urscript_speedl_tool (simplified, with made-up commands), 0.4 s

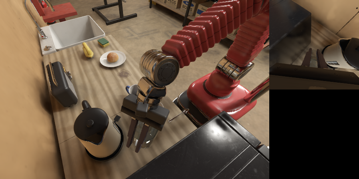R -19 444 106, -25 85 -46, -87 0 49, 22. Camera 618, -3 79 61, 100 4 0

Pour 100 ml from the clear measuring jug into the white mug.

speedl(in_tool([-0.007, 0.001, 0.001, 0.01, 0.05, 0.01]), a=5)
rq_move(252)
